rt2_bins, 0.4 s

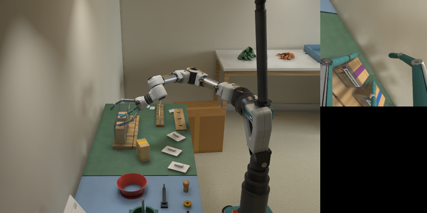R 788 -303 191, 85 -12 -51, 14 -89 43, 111, tips 0 -62 199, 51 29 200, -56 33 200. Base. Camera 808 1618 1156, -13 -89 -43, -99 14 0

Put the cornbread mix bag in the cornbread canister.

0 125 132 141 127 129 131 89 128 127 128 131 130 128 129 127 128 128 128 128
